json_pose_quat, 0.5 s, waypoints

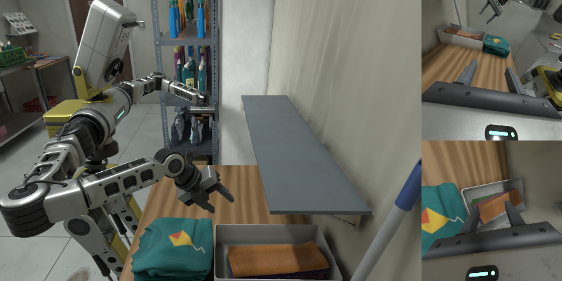R 468 -312 1055, 59 24 -77, 80 -1 60, 56. L 391 168 1073, 0 -96 -27, -100 0 0, 62. Base. Camera 462 -931 1559, -3 89 -45, 100 3 -1
{"right": {"position": [0.468, -0.312, 1.055], "rotation": [0.142, 0.642, 0.688, 0.307], "gripper": 0.056}, "left": {"position": [0.391, 0.168, 1.073], "rotation": [0.425, 0.564, -0.565, 0.427], "gripper": 0.062}, "base": [0.000, 0.000, 0.000]}

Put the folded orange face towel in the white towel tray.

{"right": {"position": [0.434, -0.283, 1.076], "rotation": [0.016, 0.638, 0.707, 0.305], "gripper": 0.064}, "left": {"gripper": 0.068}}
